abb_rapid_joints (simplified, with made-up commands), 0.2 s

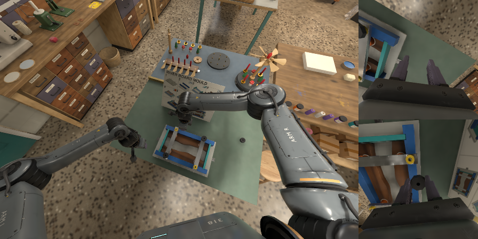R joints 79 18 -111 84 -65 -8 -90, 473 -94 957, 0 0 -100, 91 -41 0, 34. L joints 63 41 -92 102 -74 -24 134, 401 194 952, 0 0 -100, 26 97 0, 46. Torso joints 597. Base. Head -12 67. Camera 217 -12 1706, 38 -8 -92, -20 -98 0
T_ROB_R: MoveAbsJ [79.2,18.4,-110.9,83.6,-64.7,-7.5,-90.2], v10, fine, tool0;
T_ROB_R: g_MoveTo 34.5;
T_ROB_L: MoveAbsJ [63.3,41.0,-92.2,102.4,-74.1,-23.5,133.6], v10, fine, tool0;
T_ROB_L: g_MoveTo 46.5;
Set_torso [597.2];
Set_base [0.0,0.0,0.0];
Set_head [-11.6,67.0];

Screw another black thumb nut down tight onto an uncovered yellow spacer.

T_ROB_R: MoveAbsJ [79.7,12.7,-111.4,79.6,-65.0,-5.7,-95.6], v200, fine, tool0;
T_ROB_R: g_MoveTo 0.0;
Set_base [0.0,0.1,0.0];
